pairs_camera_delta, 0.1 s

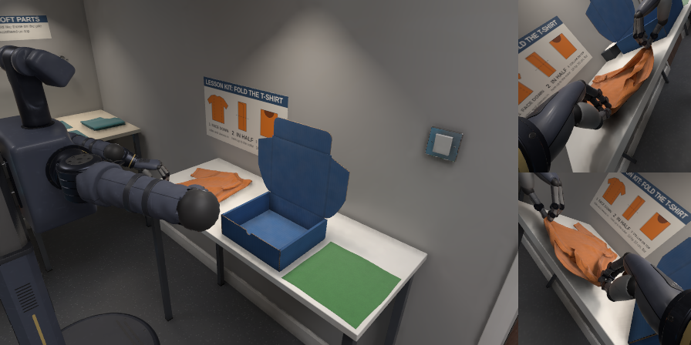R -227 124 1261, 9 66 74, 25 -74 63, 0, tips 15 51 119, 22 56 124, 4 57 124, -13 54 122, -28 56 109. L -397 49 1420, 38 81 44, -92 38 9, 0, tips 18 -47 121, 23 -59 125, 4 -55 124, -12 -54 121, -28 -56 109. Base. Camera 1549, 1 -90 -44

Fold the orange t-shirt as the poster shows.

R: position x=+7 y=+5 z=-7 rotation rx=+0.4 ry=-2.5 rz=-1.6 thumb thumb_x=+4 thumb_y=+18 thumb_z=-10 index index_x=-2 index_y=-15 index_z=-7 middle middle_x=+0 middle_y=-6 middle_z=-3 ring ring_x=+0 ring_y=+1 ring_z=+0 little little_x=+0 little_y=+1 little_z=+0 | L: position x=-2 y=+1 z=-1 rotation rx=+0.0 ry=+0.3 rz=-0.6 thumb thumb_x=+2 thumb_y=-24 thumb_z=-14 index index_x=-4 index_y=+18 index_z=-7 middle middle_x=+0 middle_y=+5 middle_z=-3 ring ring_x=+0 ring_y=-1 ring_z=+0 little little_x=+0 little_y=+0 little_z=+0 | base forward=+0 left=+0 turn_left=+0.0
